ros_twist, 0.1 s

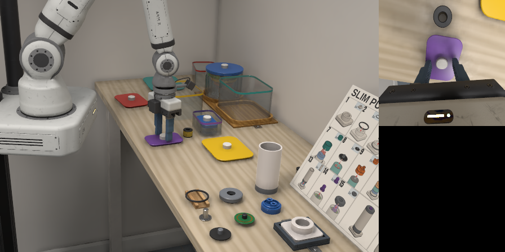R 391 66 25, -1 0 -100, 62 -78 0, 44. Base. Camera 490 -1417 671, -1 92 -38, 100 3 4

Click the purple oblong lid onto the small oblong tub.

twist: {linear: {x: 0.002, y: 0.000, z: -0.006}, angular: {x: 0.00, y: 0.02, z: 0.00}}
gripper: {position: 0.006}
cmd_vel: {linear: {x: 0.000, y: 0.000}, angular: {z: 0.00}}
